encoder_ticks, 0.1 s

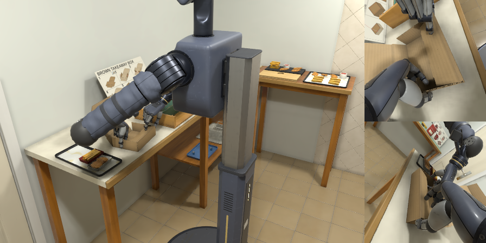R joints 46 57 -86 120 58 -24 -22, 380 -80 914, 22 19 -96, 12 97 22, 33, tips 13 13 124, 15 78 125, 6 43 70, -9 41 62, -21 39 56. L joints 49 35 -77 103 55 -64 -2, 432 72 877, -9 24 -97, -37 89 26, 9, tips 14 -27 124, 17 -58 123, 7 -44 65, -10 -42 58, -22 -41 53. Torso joints 808. Base. Camera -469 1006 1591, 47 -77 -43, -86 -51 -2
2573,2691,1072,3417,2711,1772,1799,33,13,13,124,15,78,125,6,43,70,-9,41,62,-21,39,56,2602,2448,1169,3225,2676,1324,2026,9,14,-27,124,17,-58,123,7,-44,65,-10,-42,58,-22,-41,53,808,0,0,2048

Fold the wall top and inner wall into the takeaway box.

2615,2667,1052,3402,2776,1714,1789,30,15,17,124,15,78,125,6,43,72,-10,41,64,-21,40,58,2600,2445,1167,3224,2673,1326,2027,12,15,-27,124,16,-64,125,7,-43,69,-10,-41,61,-21,-40,56,809,0,0,2048
